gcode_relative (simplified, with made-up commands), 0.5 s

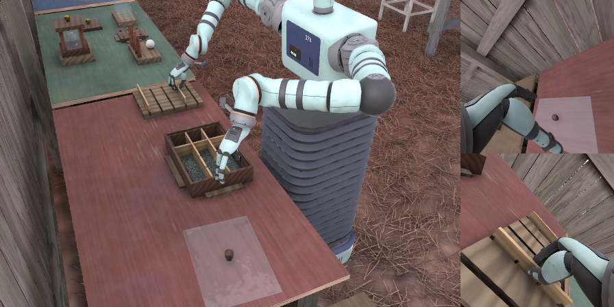R 385 -427 51, 3 0 -100, 100 -7 3, 0, tips 13 34 103, 17 46 105, 4 47 104. L 535 324 233, 0 0 -100, -81 -58 0, 81, tips 13 10 103, 18 -89 104, 3 -90 105. Base. Camera 912 1065 922, -36 -70 -61, -89 46 0

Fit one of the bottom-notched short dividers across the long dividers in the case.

T1 G91 G1 X4.6 Y29.5 Z67.3 A0.0 B-0.1 C5.0 S0.0
T2 G91 G1 X0.0 Y-0.1 Z0.0
